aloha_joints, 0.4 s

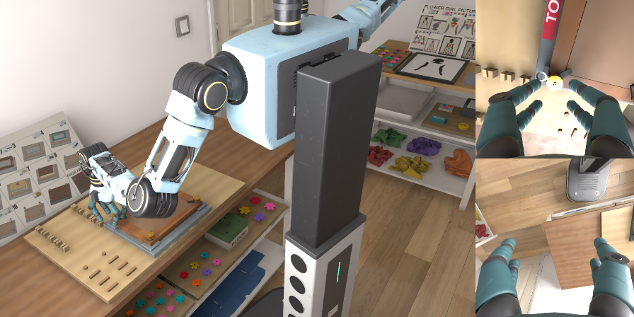R joints 20 115 -13 126 -66 83 118, 341 -370 425, 0 0 -100, 0 100 0, 112, tips 19 -66 131, 19 66 131, -19 66 131, -19 -66 131. L joints 1 32 -2 90 31 -90 27, 408 384 80, 0 0 -100, -90 -43 0, 40, tips 19 28 131, 19 -28 131, -19 -28 131, -19 27 131. Torso joints 830. Base. Camera -586 690 904, 64 -53 -55, -66 -75 -4
[0.017, 0.551, -0.035, 1.574, 0.548, -1.572, 0.472, 0.35, 0.019, 0.028, 0.131, 0.019, -0.028, 0.131, -0.019, -0.028, 0.131, -0.019, 0.027, 0.131, 0.345, 2.005, -0.224, 2.203, -1.152, 1.450, 2.054, 1.00, 0.019, -0.066, 0.131, 0.019, 0.066, 0.131, -0.019, 0.066, 0.131, -0.019, -0.066, 0.131, 0.830, 0.000, 0.000, 0.000]

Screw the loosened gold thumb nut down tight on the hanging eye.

[-0.005, 0.659, 0.005, 1.702, 0.658, -1.673, 0.364, 0.40, 0.019, 0.030, 0.131, 0.019, -0.031, 0.131, -0.019, -0.031, 0.131, -0.019, 0.030, 0.131, 0.346, 2.005, -0.226, 2.205, -1.154, 1.447, 2.055, 1.00, 0.019, -0.066, 0.131, 0.019, 0.066, 0.131, -0.019, 0.066, 0.131, -0.019, -0.066, 0.131, 0.831, 0.000, 0.000, 0.000]
